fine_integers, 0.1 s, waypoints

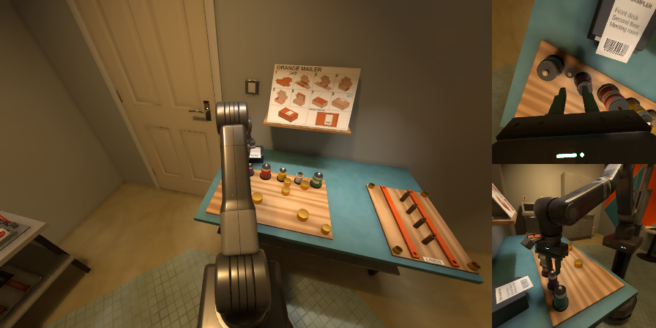R 748 -30 882, 0 0 -100, 30 -95 0, 30. Base. Camera -82 -3 1540, 76 -3 -65, -4 -100 0
74815,-3025,88239,-31006,-4812,5,3040,0,0,0

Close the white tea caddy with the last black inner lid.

75280,-1709,82768,-28843,-12425,-47,3040,22,-28,-3
